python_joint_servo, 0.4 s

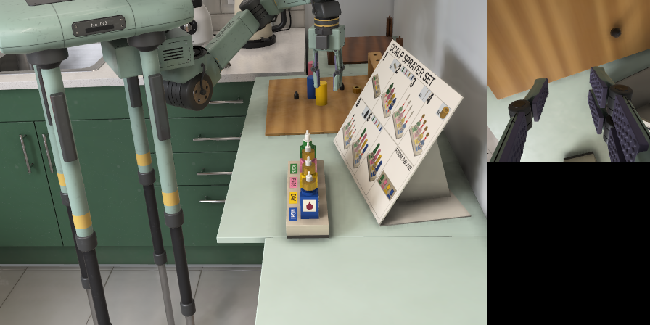R joints -30 114 64 110 -122 -103 48, 554 -214 1040, 0 -1 -100, 68 -74 0, 44. Torso joints 604. Base. Camera -245 -1577 1585, 33 83 -44, 91 -40 -7
arm.servo_j([-0.520, 1.985, 1.117, 1.917, -2.135, -1.805, 0.833])
arm.gripper.move(0.044)
torso.move(0.604)
base.move(0.000, 0.000, 0.000)

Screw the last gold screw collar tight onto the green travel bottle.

arm.servo_j([-0.690, 1.998, 1.214, 1.827, -2.085, -1.776, 0.571])
